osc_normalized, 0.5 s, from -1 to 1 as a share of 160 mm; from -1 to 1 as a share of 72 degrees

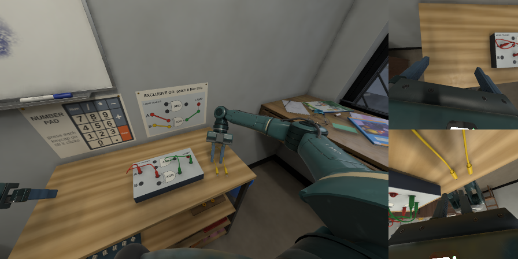R 427 -273 851, -55 39 -74, -56 -83 -2, 26. L 431 296 960, 48 -13 -87, -27 -96 0, 110. Base. Camera 110 -34 1289, 75 -32 -58, -39 -92 0

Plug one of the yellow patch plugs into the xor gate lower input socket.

[0.007, -0.041, -0.079, 0.008, 0.028, 0.000, 0.52, 0.000, 0.000, 0.000, 0.000, 0.000, 0.000, -1.00, 0.000, 0.000, 0.000]
